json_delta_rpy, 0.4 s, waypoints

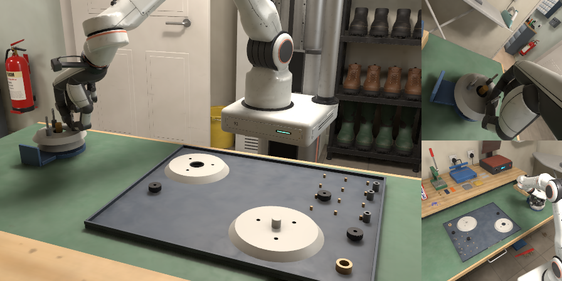R 611 -295 883, -2 -5 -100, -26 -96 6, 1, tips 25 50 155, 26 80 158, 9 64 91, -14 60 81, -31 59 74. Base. Camera 1359 528 1263, -81 -46 -36, -50 87 0

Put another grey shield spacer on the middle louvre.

{"arm": {"position": {"x": 0.0, "y": -0.6, "z": 0.7}, "grip": 0.06, "thumb": {"thumb_x": 0.4, "thumb_y": -6.4, "thumb_z": -0.6}, "index": {"index_x": -0.4, "index_y": 7.3, "index_z": -0.7}, "middle": {"middle_x": 0.0, "middle_y": -0.5, "middle_z": 2.0}, "ring": {"ring_x": -0.1, "ring_y": -0.3, "ring_z": 1.4}, "little": {"little_x": 0.8, "little_y": -0.4, "little_z": 0.7}}}
